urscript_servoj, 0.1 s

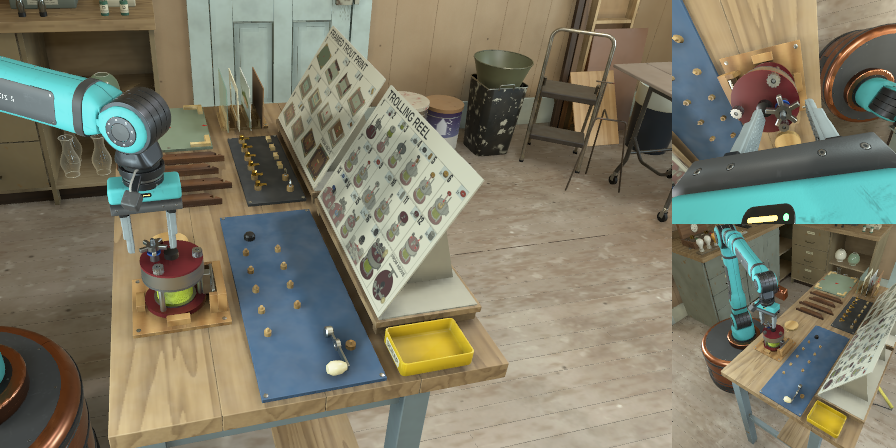R joints 50 -7 104 0 83 -120, 400 -400 132, 0 0 -100, -94 33 0, 57. Camera 113 -1252 742, 53 65 -54, 80 -60 6
servoj([0.8671, -0.1226, 1.8120, 0.0020, 1.4494, -2.0984])
rq_move(122)

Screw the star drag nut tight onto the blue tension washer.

servoj([0.8664, -0.1206, 1.8106, 0.0029, 1.4512, -2.1229])
